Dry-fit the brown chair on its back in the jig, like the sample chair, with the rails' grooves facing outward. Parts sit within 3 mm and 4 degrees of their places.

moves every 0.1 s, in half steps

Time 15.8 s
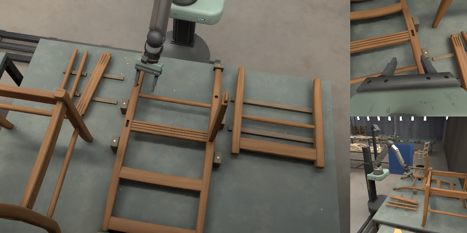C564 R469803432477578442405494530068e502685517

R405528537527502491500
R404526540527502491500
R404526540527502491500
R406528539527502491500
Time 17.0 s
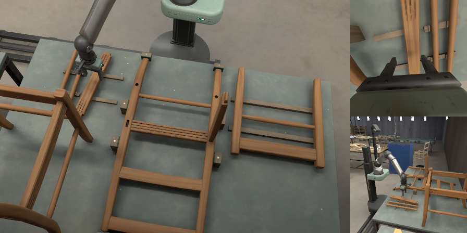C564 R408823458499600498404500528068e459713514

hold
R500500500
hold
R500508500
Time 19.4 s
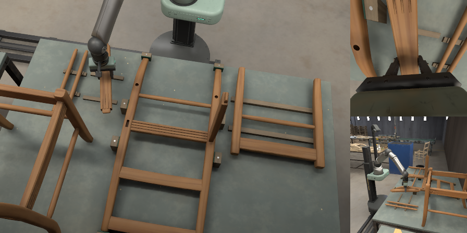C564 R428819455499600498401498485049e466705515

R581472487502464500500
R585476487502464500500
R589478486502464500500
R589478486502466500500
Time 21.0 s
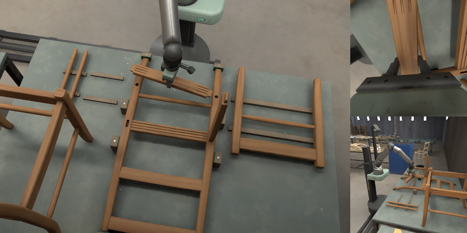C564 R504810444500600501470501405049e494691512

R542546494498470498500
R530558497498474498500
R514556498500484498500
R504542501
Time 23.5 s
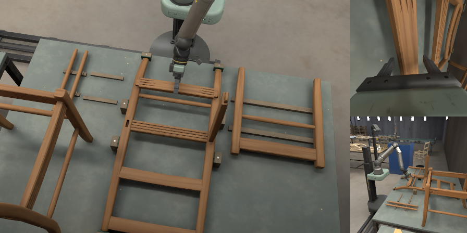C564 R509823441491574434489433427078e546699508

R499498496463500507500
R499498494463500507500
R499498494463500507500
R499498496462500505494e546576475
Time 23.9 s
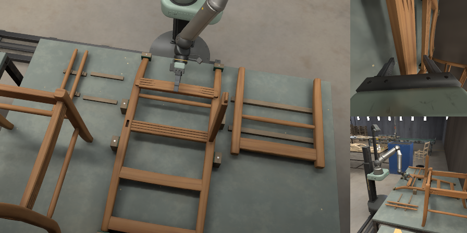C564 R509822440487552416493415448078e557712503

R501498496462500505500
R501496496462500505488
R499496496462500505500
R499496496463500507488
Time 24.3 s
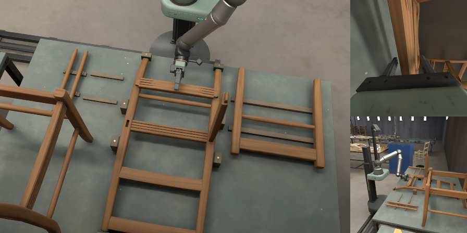C564 R509821439486526405496404474060e564729498

R500496498463500507500
R500496500462500505500
R500496500472500503500
hold
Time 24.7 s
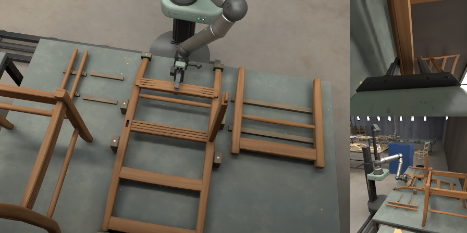C564 R508820439485501401500400499048e566744494

hold
hold
R500502498500500500460
R500500500500500500460
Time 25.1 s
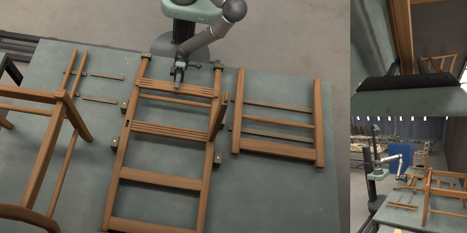C564 R508820439485500401500400500031e566744494

R500500500500500500469
hold
R499488496500500498500
R498452486498500488500
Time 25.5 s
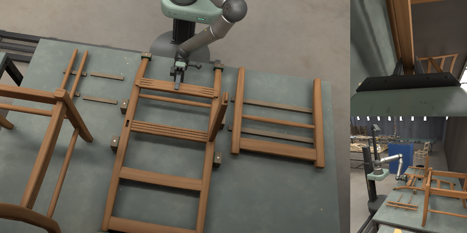C564 R508820439485500401500400500024e566743494

R493420475496500478500
R487414464497500470500
R484422458496500466500
R480426455494500467500
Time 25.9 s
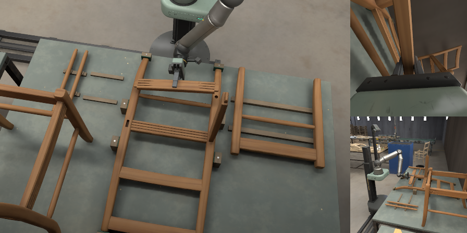C564 R506803431485500401479402503024e559724497

R477428451494500465500
R473434450494500465500
R467436451494500465500
R462440450496500466500
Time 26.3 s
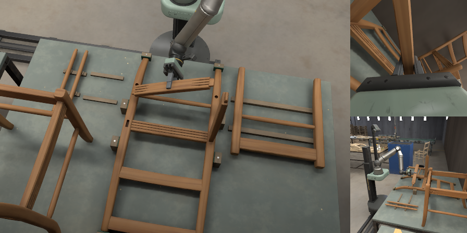C564 R500788421485500401453412508024e548709500

R461444450496500466500
R459448453494500465500
R455452453494500465500
R451458454496498464500
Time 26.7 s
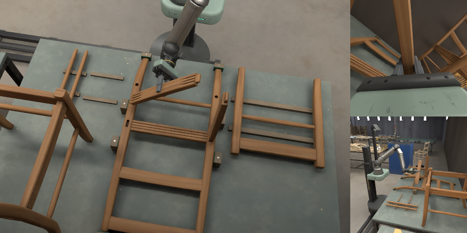C564 R491777410485500401431428511024e536701502

R447462457496498464500
R444468459494500467500
R445472463494500467500
R443478468496500464500
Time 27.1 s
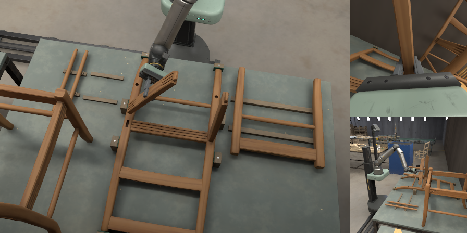C564 R479770400485500401414450513024e524699501

R440484472496500464500
R441492476494500467500
R440498480494500465500
R439504487496500464500
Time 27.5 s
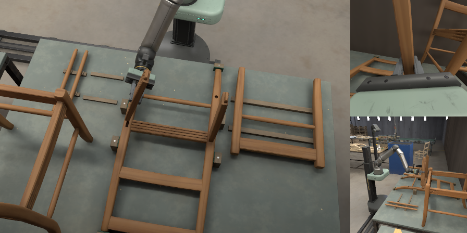C564 R466768395485500401404476514024e512700500

R442510492496500466500
R449524497495500470500
R461530499496500478500
R480518500498500488500
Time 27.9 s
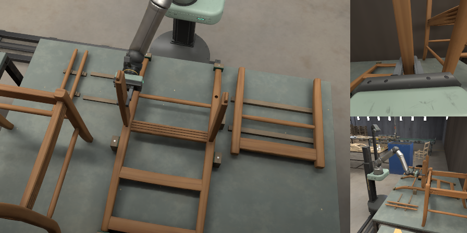C564 R454773394485500401401498515024e502705498

R496504501
R500498500
hold
R500502500
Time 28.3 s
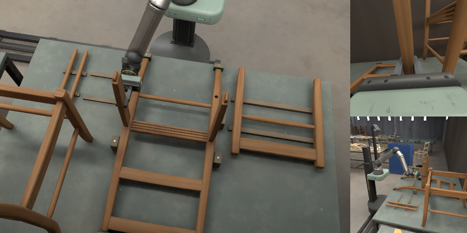C564 R454773394485500401401500515024e501705497

R500512500
R500518500
R500520500
R500520500
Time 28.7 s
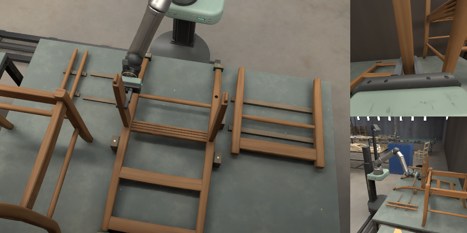C564 R454777394485500401401500515024e501707496

R500522500
R500518500e506516489
Re507510493
R500506500
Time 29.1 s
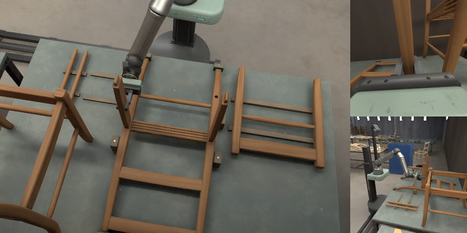C564 R454780394485500401401500515024e501710494

hold
hold
R500506500500500502522
hold
hold
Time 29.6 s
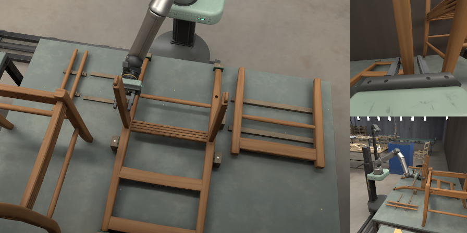C564 R453780394485500401401499515046e501710494

hold
R502498514
R508496553
R511494583504504499500
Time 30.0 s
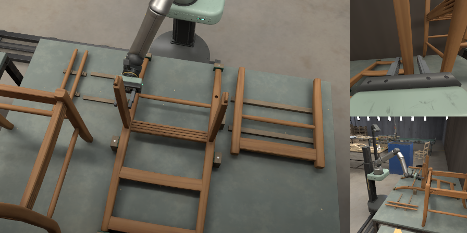C564 R454780399485500401401499515046e502708496

R508502576513512502500
R500512557523518504500
R492518544529520505500
R486522537529520503500
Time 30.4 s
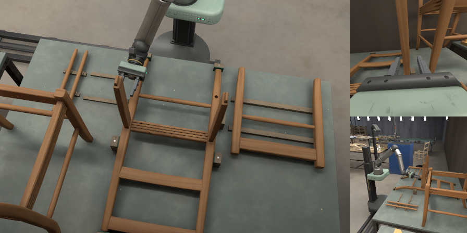C564 R455782413474514405404494526046e507698502

R481526532531520503500
R475528533533518502500
R472528534533518500500
R465532533532516498500
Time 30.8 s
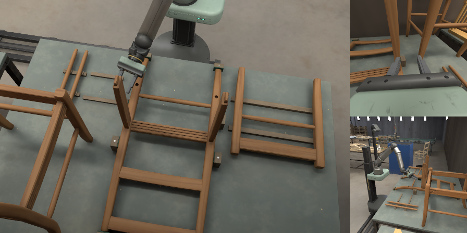C564 R449788420460535415408485537046e511694506

R463534531532514498500
R457534534534514498500
R455534534536512496500
R450532536535510494500
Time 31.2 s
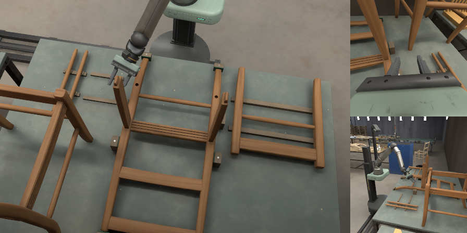C564 R441795427454556431412477541046e510693507

R444534537535508494500
R442536541535506492500
R437534544535504490500
R433532545532504488500
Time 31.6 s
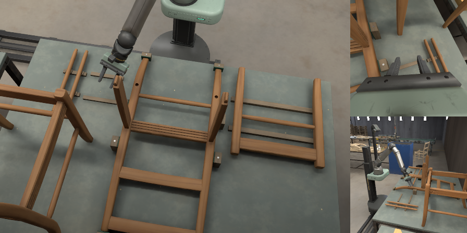C564 R428803436455575451412472538046e497693510

R431532547532502486500
R430532549534500484500
R428532552531498482500
R428536554529496481500
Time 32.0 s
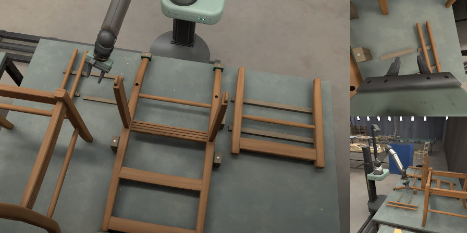C564 R412810447465589471409474532046e474697517

R429536556528494477500
R428538554526492475500
R430540553524492475500
R434544553522490474500
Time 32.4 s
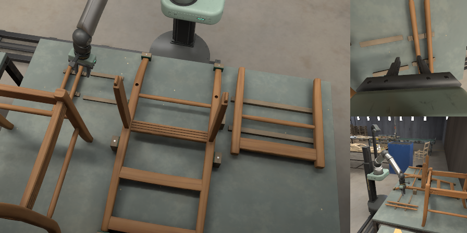C564 R396818459483598489404485522046e453709523

R438546552521490472500
R447542546518492474500
R472524525510494486500
hold
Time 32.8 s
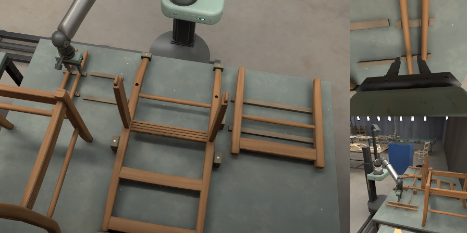C564 R386826468500600500401500515046e442726525

hold
hold
R500544498
R500584498
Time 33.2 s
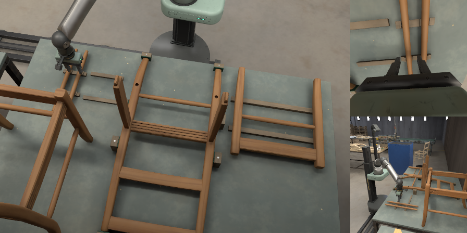C564 R386829468500600500401500515046e441728525

R500588498
R500562498
R500536500
hold
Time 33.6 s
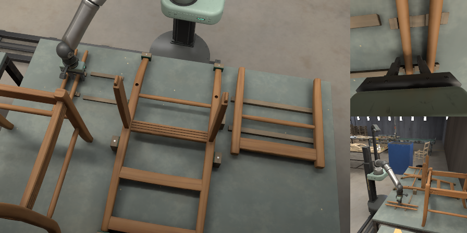C564 R386844467500600500401500515046e439737522

hold
R500500500498500500460
R500500500498500500460
R500500500500500500466
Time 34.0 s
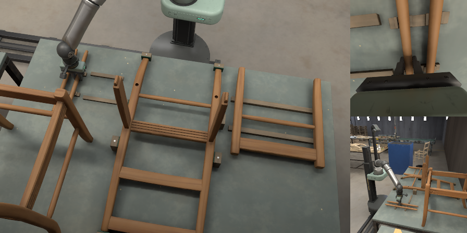C564 R386844467500600499401500515020e439737523

hold
R502492500
R515460495496502503500
R535426490491506508500
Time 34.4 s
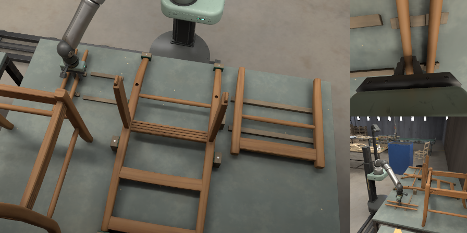C564 R387841467499600499401499516019e440733523

R558416485486508511500
R574426483482508513500
R582434481480508514500
R587438478478508512500
